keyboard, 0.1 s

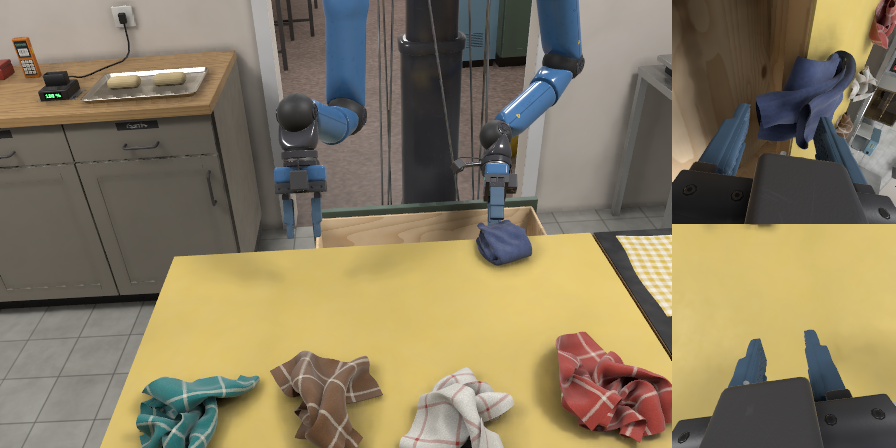R -106 626 957, -1 87 -50, -100 0 1, 40. L 299 737 1119, -15 53 -84, -10 -85 -52, 66. Base. Camera 1547, -4 54 84, 100 7 0

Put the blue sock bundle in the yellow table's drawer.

L> a1 f1 s4
